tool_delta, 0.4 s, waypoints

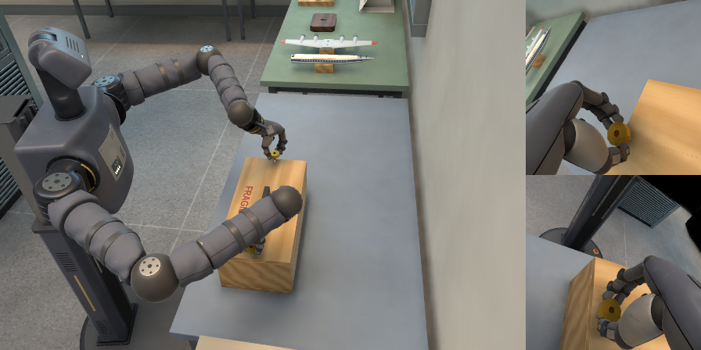R -95 879 736, 0 100 0, -85 0 53, 23, tips 15 25 124, 24 62 125, 6 64 125, -10 42 56, -22 42 51. L -25 877 1114, 0 100 0, -72 0 -69, 24, tips 16 -26 124, 24 -65 125, 7 -64 125, -10 -42 56, -22 -42 51. Base. Camera 1054, -5 66 75, 100 7 0

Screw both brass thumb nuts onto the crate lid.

R500500511501500499485t501515496i499493498m500494498r500500500l501500500 L500500511500500499486t501485496i499507498m500508497r500499500l500500500 B500500500
